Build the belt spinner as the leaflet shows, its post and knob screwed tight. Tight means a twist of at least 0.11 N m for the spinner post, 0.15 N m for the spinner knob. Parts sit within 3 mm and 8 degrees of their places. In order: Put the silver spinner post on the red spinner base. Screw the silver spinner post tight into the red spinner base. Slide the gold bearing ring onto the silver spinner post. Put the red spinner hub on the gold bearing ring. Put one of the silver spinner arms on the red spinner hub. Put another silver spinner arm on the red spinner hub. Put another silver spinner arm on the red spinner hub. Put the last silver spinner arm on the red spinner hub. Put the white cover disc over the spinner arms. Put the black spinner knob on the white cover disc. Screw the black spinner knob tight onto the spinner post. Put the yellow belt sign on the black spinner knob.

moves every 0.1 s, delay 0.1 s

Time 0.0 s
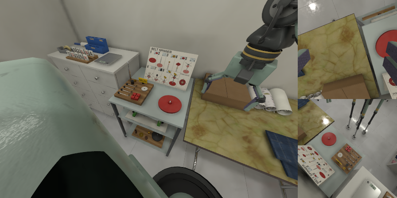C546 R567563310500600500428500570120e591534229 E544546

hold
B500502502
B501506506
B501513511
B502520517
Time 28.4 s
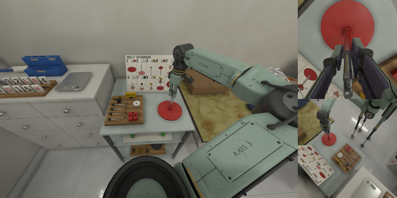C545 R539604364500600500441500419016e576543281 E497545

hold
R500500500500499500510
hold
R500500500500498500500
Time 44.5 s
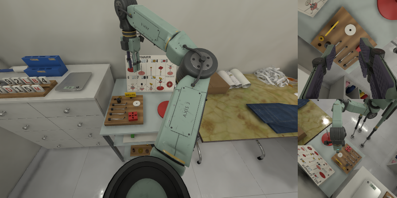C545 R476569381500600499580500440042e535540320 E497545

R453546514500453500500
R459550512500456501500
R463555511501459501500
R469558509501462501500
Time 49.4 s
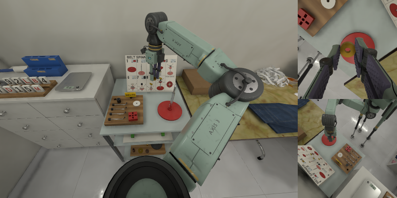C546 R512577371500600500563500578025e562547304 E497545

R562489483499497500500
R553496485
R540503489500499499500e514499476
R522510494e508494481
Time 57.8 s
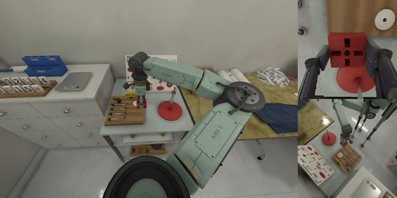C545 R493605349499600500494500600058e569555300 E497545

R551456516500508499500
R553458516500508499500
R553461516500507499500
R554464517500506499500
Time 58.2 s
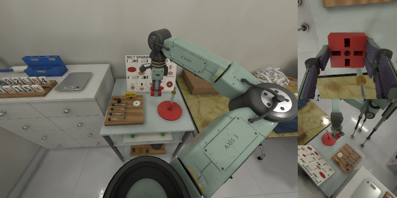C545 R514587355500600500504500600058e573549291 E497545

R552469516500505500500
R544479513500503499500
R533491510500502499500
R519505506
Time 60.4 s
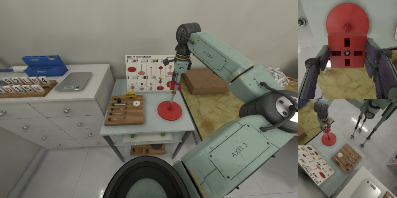C545 R540586363500600500512500599058e577550285 E497545

R500519500
R500520499
R500516500
R500510500
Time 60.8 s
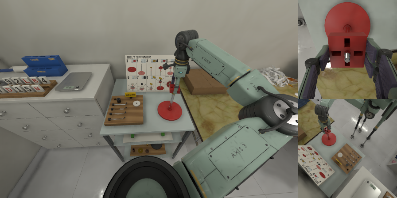C545 R540592363500600500512500599058e578553285 E497545

R499505500
R499502500500500500512
hold
R500500500
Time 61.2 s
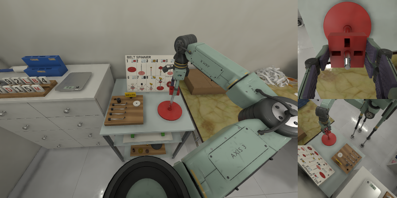C545 R539595363500600500512500599058e579554285 E497545

hold
hold
hold
R500489500
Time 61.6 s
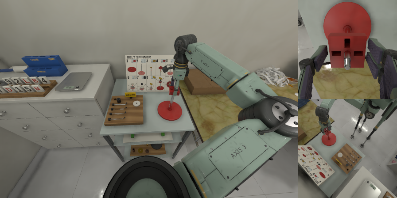C545 R540595363500600500512500599070e579554285 E497545

R500477500
R500467500
R498466500
R490476497
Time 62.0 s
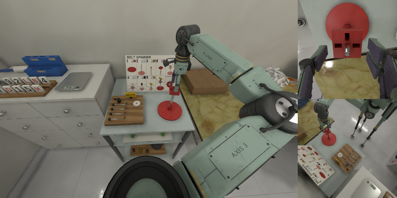C545 R539585363500600500512500599070e577551285 E497545

R480488495
R466500491500499500500
R453507488500498500460
R445514486500498500460
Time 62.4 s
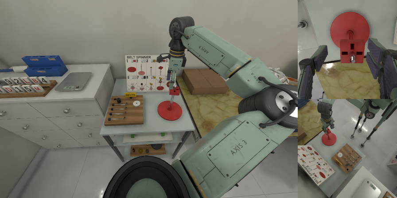C545 R529581361500600500511500599070e575547287 E497545

R440519485500497500460
R439522484500497500460
R440523484500497501464
R441524485499496501500
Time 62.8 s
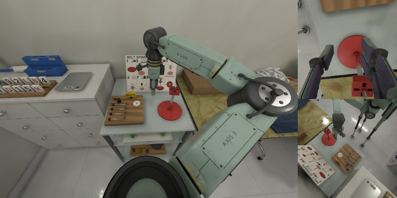C545 R505589354501600501507499600044e570546293 E497545

R440526485499496501500
R442527486500496501500
R443528485500496501500
R444530485500496501500
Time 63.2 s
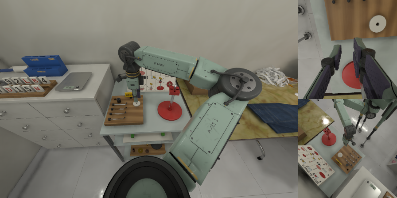C545 R480600348501600500502500600021e561547305 E497545

R444532486500497501500
R445534487500497501500
R448537487500497501500
R456539489
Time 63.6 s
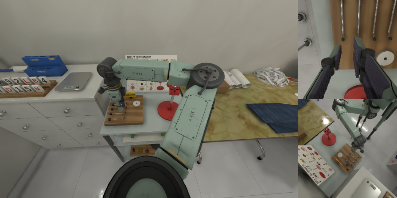C545 R457614342501600500497500600021e547549318 E497545

R467538491501498501500
R481532495
R492525498
R499514501
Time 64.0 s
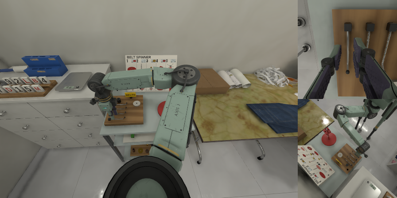C545 R446628339500600500495500600021e535555326 E497545

hold
R501500501500500500500
hold
R500500500
R500504500
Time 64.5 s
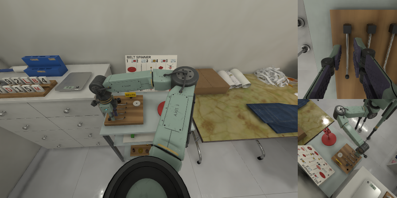C545 R446630339500600500495500600021e534557327 E497545

R500509500
R501512500
R500511500
hold
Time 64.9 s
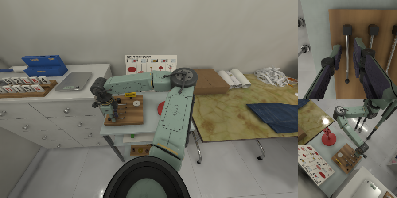C545 R446634339500600500495500600021e534558327 E497545

R500502500
R500500500
R500500500500500500479
hold
hold
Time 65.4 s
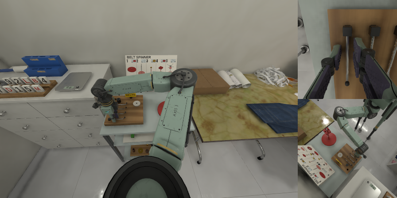C545 R446635339500600500495500600019e534559328 E497545

hold
hold
hold
hold
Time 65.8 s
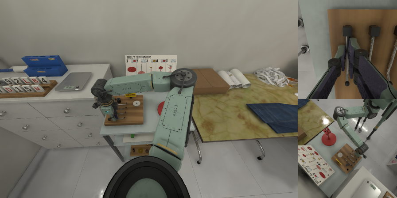C545 R446635339500600500495500600004e534559328 E497545

hold
hold
hold
R500495500
R500489500
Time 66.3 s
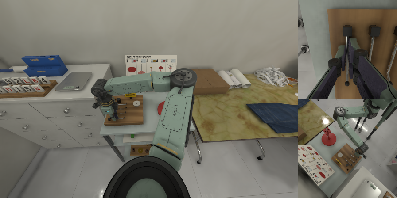C545 R446635339500600500495500600004e534559328 E497545

R500481500
R501474501
R506461502
R513449503500501500500
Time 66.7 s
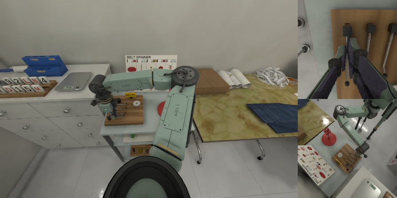C545 R446628339500600500495500600004e535556326 E497545

R523444504500502500500
R531447506499502499500
R539450509499502499500
R544453510499502499500
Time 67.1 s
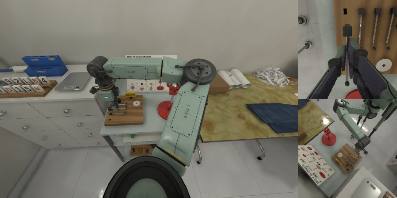C545 R454606341500600501497499600004e542546319 E497545

R548458510500502499500
R550461511500503499500
R552465512500503498500
R554467512499503498500
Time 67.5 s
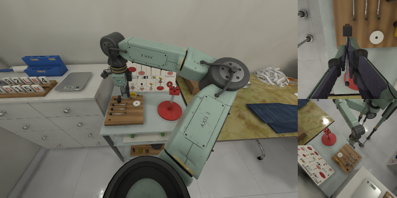C545 R473588345500600501500499600004e555541308 E497545

R556470512499503498500
R558471512500503499500
R559474513500503499500
R560478513500503499500
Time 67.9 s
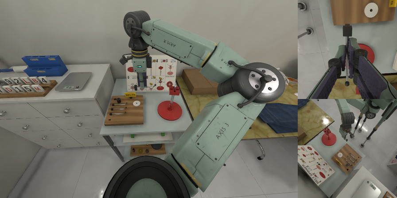C545 R496575350501600500504500600004e564540298 E497545

R561482513500503498500
R563485514500503498500
R562490513
R563497514500502499500e509494480
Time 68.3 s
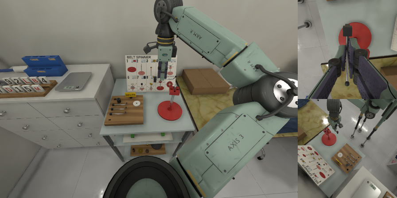C545 R521566355502600500508500600004e570541289 E497545

R561508513500503499500e509496480
R556518512e510506486
R543532509
R526539506500501499500
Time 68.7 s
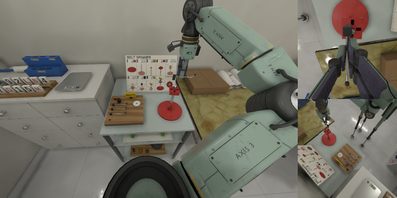C545 R546569360502600500511500599004e575541283 E497545

R512536503
R503525502
R500513500
hold
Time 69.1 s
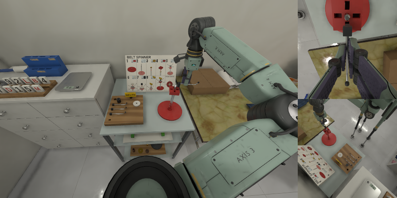C546 R552582362503600499512500599004e578548281 E497545

R500500500
hold
hold
R500504500
R500509500
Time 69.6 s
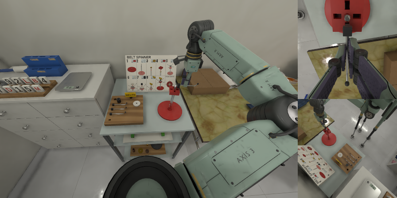C545 R552583362503600500512500599004e579549281 E497545

R500510500
R500508500
R500505500
hold
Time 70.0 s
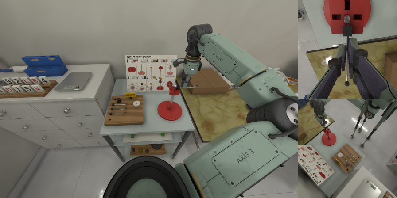C545 R552587362503600500512500599004e579551280 E497545

hold
hold
R500503499
R500507499
R500508500e501500498
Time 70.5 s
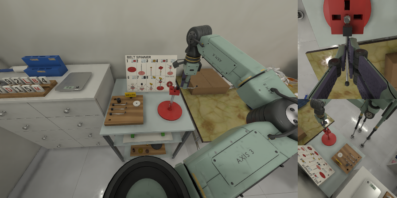C545 R552588362503600500512500599004e580551280 E497545

R500507500e500495497
hold
R500501500500500500513
hold
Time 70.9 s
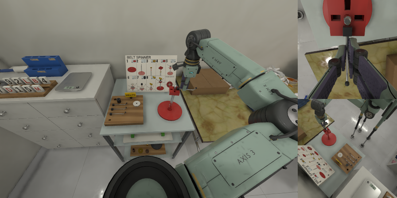C545 R552591362503600500512500599004e580551279 E497545

hold
hold
hold
hold
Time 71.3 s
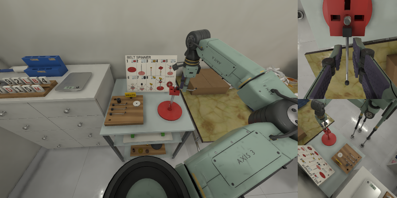C545 R552591362503600499512500599019e580551279 E497545

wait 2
R500487500
R498475500
R490467499
R479468497500499500500
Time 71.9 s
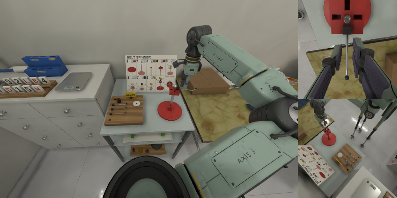C545 R552586362503600500512500599019e579548280 E497545

R460476495
R445488494500498500503
R437501494500498500500
R436508493500497501500
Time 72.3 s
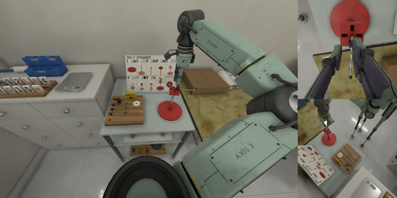C545 R537576360503600500510500599020e574542283 E497545

R437514492500497501500
R437517493500497501500
R436521493500497501500
R438523493500497502500
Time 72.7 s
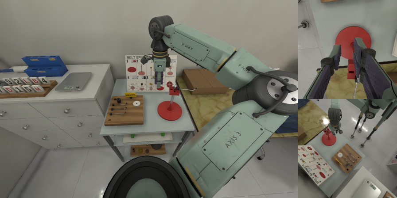C545 R511581357503600500506499600022e568541292 E497545

R438526493500497502500
R440527493500497502500
R442529494500497501500e474516535
R442532494500497501500e471522537
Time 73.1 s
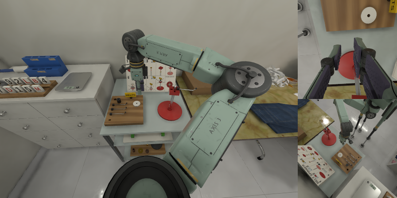C545 R486591354502600500502500600022e559541304 E497545

R445534494500497502500e469520533
R445537494500497502500
R450540494
R453543495500498501500
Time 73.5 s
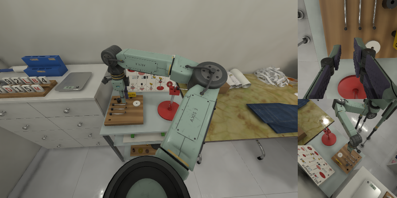C545 R462605351501600500498500600022e545549319 E497545

R462546496500498501500
R473545498501498501500
R487537499
R495526500
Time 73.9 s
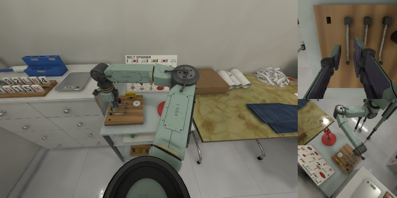C546 R446623349501600500495500600022e533556327 E497545

R500512501
R501504500
hold
hold
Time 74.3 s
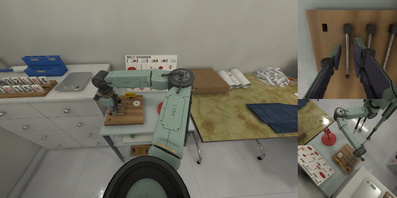C545 R445630349500600500495500600022e532560328 E497545

R500505500
R500510500
R501512500
R501510500
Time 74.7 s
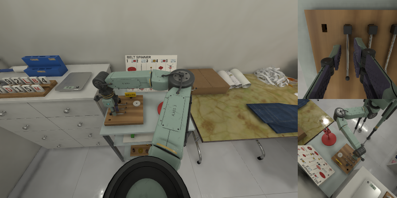C545 R445632349500600500495500600022e532561329 E497545

R500506500
hold
hold
R500500500500500500478
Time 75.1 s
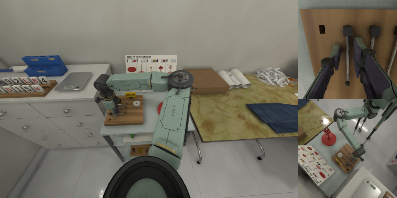C545 R445635349500600500495500600022e532562329 E497545

hold
hold
hold
hold
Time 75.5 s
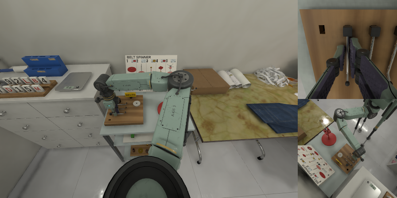C545 R445635349500600500495500600005e532562329 E497545

hold
hold
hold
hold
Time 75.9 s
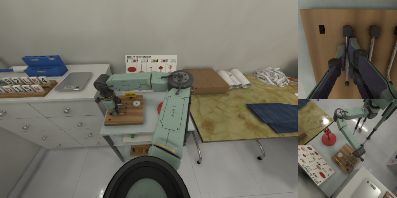C545 R445635349500600500495500600004e532562329 E497545

hold
R500495500
R500488500
R500481500
R502475501
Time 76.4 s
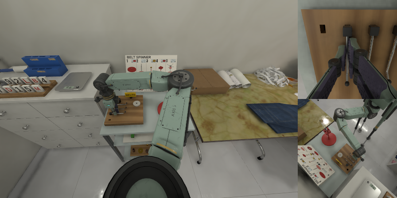C546 R445633349500600500495500600004e532561329 E497545

R511467503500497500500
R521461506499492500500
R535458509499487500500
R545459513500482499500
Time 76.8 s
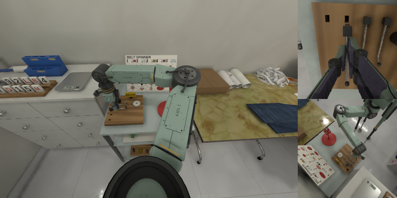C545 R449620350500600500490500599004e536555326 E497545

R552461515500478499500
R553464515500476498500
R556466516500473498500
R557468516500471498500
